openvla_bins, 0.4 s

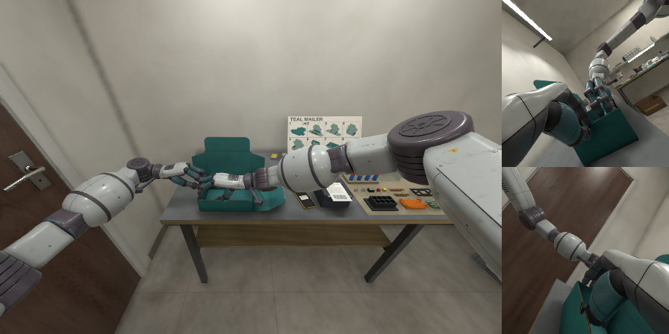R -175 123 696, -67 58 45, -74 -58 -34, 48, tips 22 23 153, 30 92 154, 5 92 154. L -224 78 742, 70 56 45, -71 61 35, 4, tips 21 -46 154, 30 -71 155, 6 -70 155. Base. Head 0 34. Camera 560, 0 -83 -56

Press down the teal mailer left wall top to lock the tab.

124 101 109 127 131 127 95 128 128 128 128 129 129 127 147 136 120 109 116 127 127 128 0 128 128 128 128 128 127 128 129 127 128 128 128 128 128
